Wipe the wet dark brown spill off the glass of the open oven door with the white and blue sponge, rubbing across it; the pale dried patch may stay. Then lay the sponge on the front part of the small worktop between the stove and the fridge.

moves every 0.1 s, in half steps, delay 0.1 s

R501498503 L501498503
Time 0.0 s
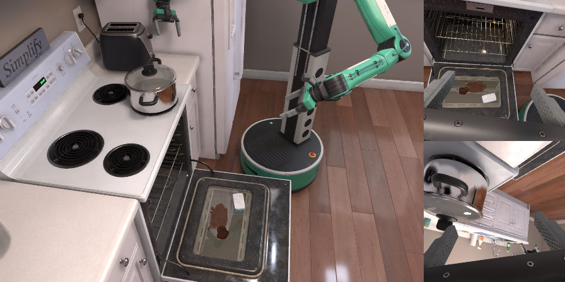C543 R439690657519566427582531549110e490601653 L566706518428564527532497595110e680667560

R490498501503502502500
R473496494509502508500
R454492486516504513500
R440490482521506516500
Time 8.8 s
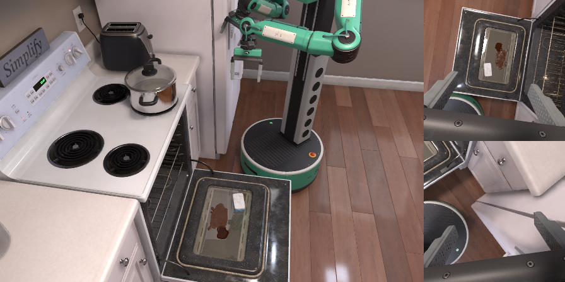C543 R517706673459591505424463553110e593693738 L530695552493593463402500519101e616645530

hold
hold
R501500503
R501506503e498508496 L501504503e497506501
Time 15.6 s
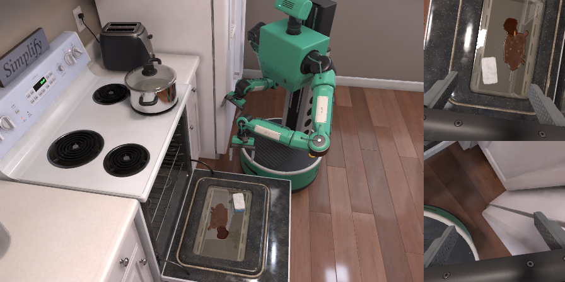C543 R517832673460591505424463553110e593816738 L530821552493593463402500519101e616768531

R501542503e498542499 L501542503e500542500
R500540500e499544497 L500540500e500542500
R500540500e498544496 L500540500e500542500
R502542501e498542499 L502540501e500544500
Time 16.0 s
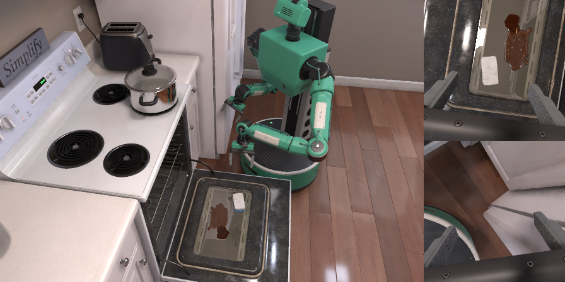C543 R517841673459591505423463553110e593825738 L530830552493593463402500519101e616778531

R501542503e498542499 L501542503e500544500
R501540503e498542499 L501538503e500542500
R500538500e498544496 L500538500e498542499
R500542500e499544497 L500540500e500542500
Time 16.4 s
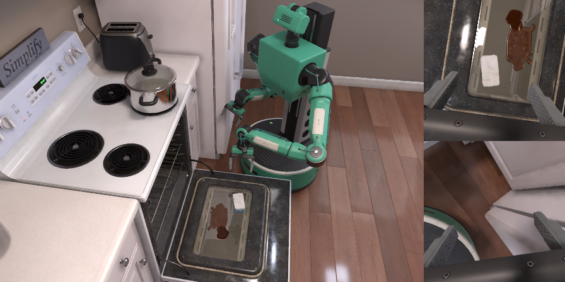C543 R517850673460591505423463553110e593834738 L530839552493593463402500519101e616787531

R500546500e500544500 L502544501e500544500
R501542503e498542499 L501542503e500544500
R501542503e498542499 L501542503e499544502
R502540501e498542499 L500538500e500542500
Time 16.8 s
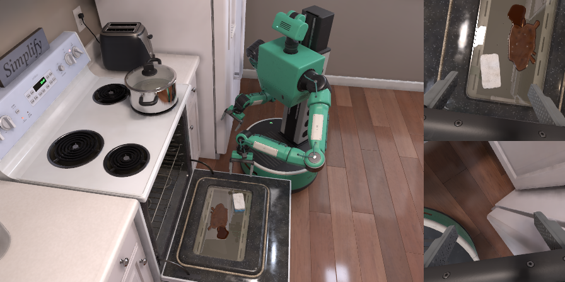C543 R517859673460591505424463553110e593843738 L530848552493593463402500519101e616796531

R500540500e498542499 L500538500e500542500
R500538500e499542497 L502536501e500540500
R500538500e499542497 L501538503e500540500
R502540501e498542499 L500540500e500542500
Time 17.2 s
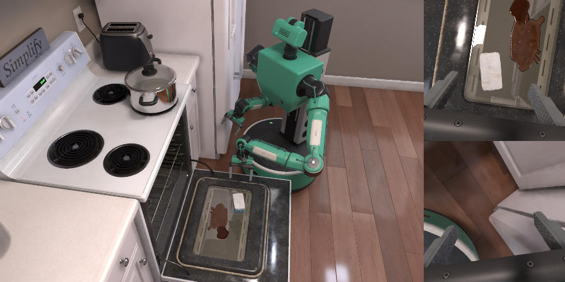C543 R517868673459591505424463553110e593852738 L530857552493593463402500519101e616805531

R501542503e500542500 L500542500e499542502
R501542503e500542500 L501542503e500542500
R500540500e498542499 L501538503e500542500
R500538500e498542499 L500536500e500540500
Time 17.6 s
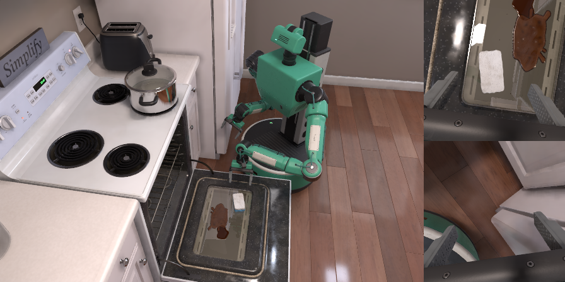C543 R517877673460591505423463553110e593861738 L530866552493593463402500519101e616814531

R500540500e499542497 L500538500e500540500
R502542501e500542500 L500540500e500542500
R502540501e498542499 L501540503e500544500
R499536502e498544496 L501534503e498540499
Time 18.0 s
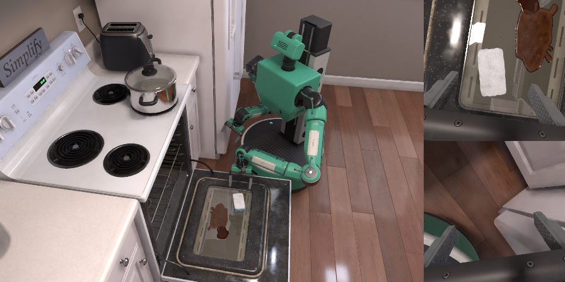C543 R517886673460591505424463553110e593870738 L530875552493593463402500519101e616823531

R499528502e496546492 L502528501e498538499
R500522500e497534493 L500522500e498530499
R500514500e499520497 L500514500e500518500
R500508500e500506500
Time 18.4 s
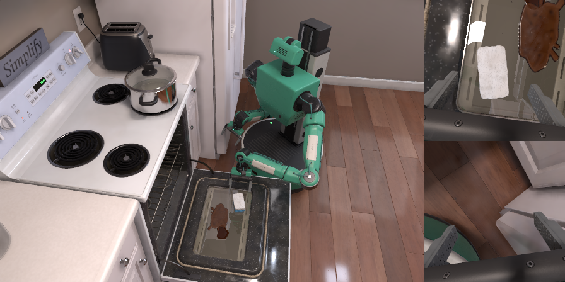C543 R517891673460591505424463553110e593879737 L530881552493593463402500519101e616831530

Re499502502
hold
hold
L500514500500494500497
